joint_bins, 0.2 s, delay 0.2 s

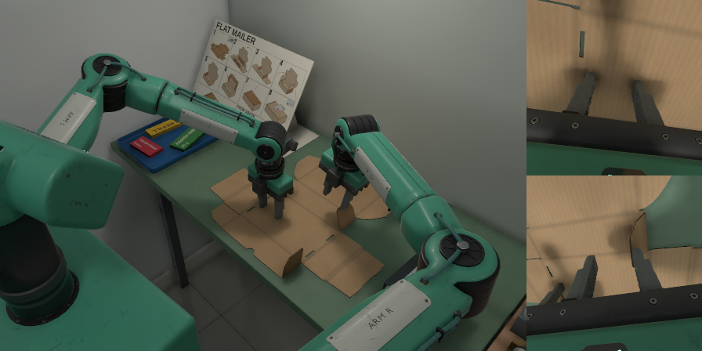R joints 92 16 -93 73 -83 79 -117, 687 -7 77, 4 18 -98, -11 -98 -18, 45. L joints 102 29 -116 94 100 -70 55, 606 129 15, 0 0 -100, -11 -99 0, 46. Torso joints 518. Base. Camera -17 -411 826, 57 51 -65, 65 -76 -3

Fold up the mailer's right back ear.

124 127 127 128 125 122 128 108 128 128 128 128 128 128 128 107 128 128 128 128
